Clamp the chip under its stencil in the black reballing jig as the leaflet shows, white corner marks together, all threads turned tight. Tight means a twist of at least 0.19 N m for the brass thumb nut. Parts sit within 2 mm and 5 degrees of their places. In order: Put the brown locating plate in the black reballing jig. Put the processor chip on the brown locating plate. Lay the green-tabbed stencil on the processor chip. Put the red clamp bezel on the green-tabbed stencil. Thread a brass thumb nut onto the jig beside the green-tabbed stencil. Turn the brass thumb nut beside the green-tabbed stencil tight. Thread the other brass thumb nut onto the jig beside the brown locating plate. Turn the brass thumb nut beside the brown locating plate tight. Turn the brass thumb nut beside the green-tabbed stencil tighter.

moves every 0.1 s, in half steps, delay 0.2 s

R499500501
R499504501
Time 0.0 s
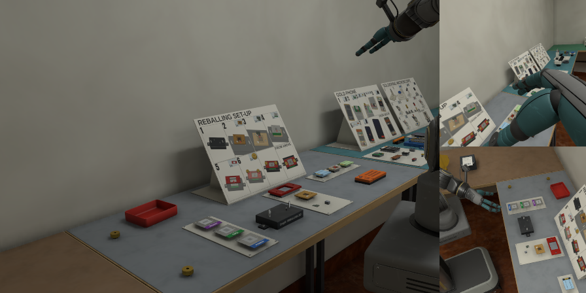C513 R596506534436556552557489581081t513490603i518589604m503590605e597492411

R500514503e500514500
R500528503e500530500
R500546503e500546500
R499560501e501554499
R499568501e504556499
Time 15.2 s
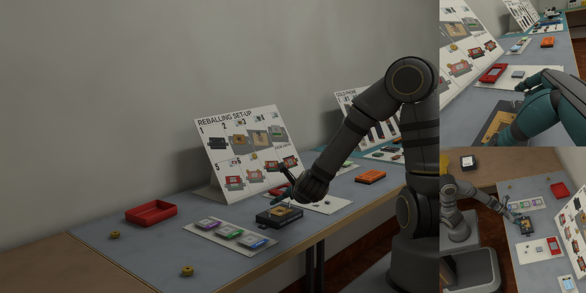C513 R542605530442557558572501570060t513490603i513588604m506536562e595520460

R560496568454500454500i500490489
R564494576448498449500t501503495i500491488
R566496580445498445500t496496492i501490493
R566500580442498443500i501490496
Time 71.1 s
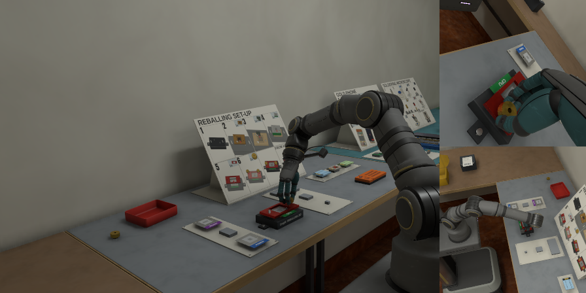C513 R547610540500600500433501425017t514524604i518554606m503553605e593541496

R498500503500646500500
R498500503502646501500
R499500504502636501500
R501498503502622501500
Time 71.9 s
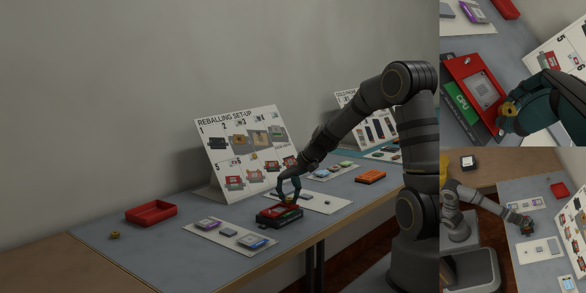C513 R546610540500600500421500562017t513523605i518553606m503553605e597522467

R501500503500548500500
R501500503500546500500
R501500503500546500500
R501500503500546500500
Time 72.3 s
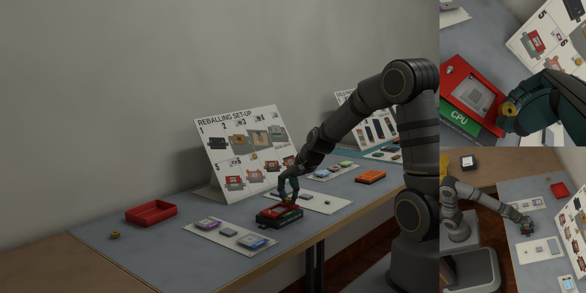C513 R546610540500600500442500581017t513524605i518553606m503553605e595521463

R501500503500546500500
R501500503500546500500
R501500503500548500500
R501500503500550500500
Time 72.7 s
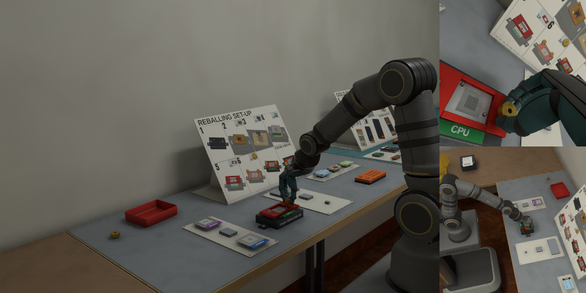C513 R546610540500600499463501593017t513524605i518553606m503553605e593521461

R501498503502558501500
R501498503503570499500
R502500504501588498500
R502500504501612498500
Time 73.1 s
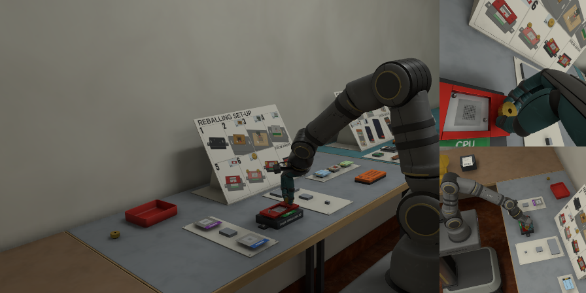C513 R546610540500600499487501599017t513524605i518553606m503553605e590521460

R502500504500630500500
R502498504502640501500
R502500504500644500500
R502500501500646500500
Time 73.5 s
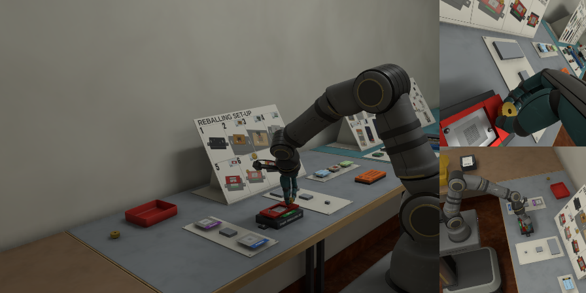C513 R546610541500600500545500589018t513523605i518553606m503553605e582524462

R502500501500646500500
R502500501500646500500t502518494i500490497m501497499
R500500500500646500500
R501500498497646501500
